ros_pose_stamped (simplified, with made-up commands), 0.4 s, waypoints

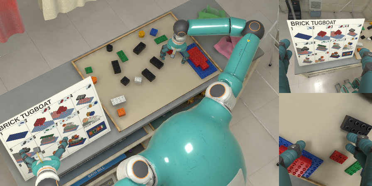R 417 -340 67, 1 2 -100, 87 50 2, 78, tips 0 -48 146, 12 47 147, -12 47 147. L 328 426 379, 72 -37 -58, -38 -92 11, 126, tips 0 75 145, 12 -74 147, -12 -74 147. Base. Camera -225 591 1720, 32 -36 -87, -68 -73 5
right_pose: {position: {x: 0.4170, y: -0.3401, z: 0.0674}, orientation: {x: 0.499, y: 0.866, z: 0.011, w: 0.001}}
right_gripper: {position: 0.0780}
right_thumb: {thumb_x: 0.0000, thumb_y: -0.0478, thumb_z: 0.1458}
right_index: {index_x: 0.0115, index_y: 0.0473, index_z: 0.1468}
right_middle: {middle_x: -0.0115, middle_y: 0.0474, middle_z: 0.1469}
left_pose: {position: {x: 0.3278, y: 0.4258, z: 0.3794}, orientation: {x: 0.877, y: -0.148, z: 0.436, w: 0.137}}
left_gripper: {position: 0.1261}
left_thumb: {thumb_x: 0.0000, thumb_y: 0.0751, thumb_z: 0.1455}
left_index: {index_x: 0.0115, index_y: -0.0741, index_z: 0.1465}
left_middle: {middle_x: -0.0115, middle_y: -0.0741, middle_z: 0.1465}
base: {forward: 0.0000, left: 0.0000, turn_left: 0.000}

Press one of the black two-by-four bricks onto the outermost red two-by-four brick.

right_pose: {position: {x: 0.4751, y: -0.2868, z: 0.0633}, orientation: {x: 0.675, y: 0.738, z: 0.003, w: 0.000}}
right_gripper: {position: 0.0784}
right_thumb: {thumb_x: 0.0000, thumb_y: -0.0481, thumb_z: 0.1458}
right_index: {index_x: 0.0115, index_y: 0.0470, index_z: 0.1465}
right_middle: {middle_x: -0.0115, middle_y: 0.0480, middle_z: 0.1465}
left_pose: {position: {x: 0.3275, y: 0.4263, z: 0.3794}, orientation: {x: 0.877, y: -0.148, z: 0.437, w: 0.137}}
base: {forward: 0.0001, left: -0.0001, turn_left: 0.000}
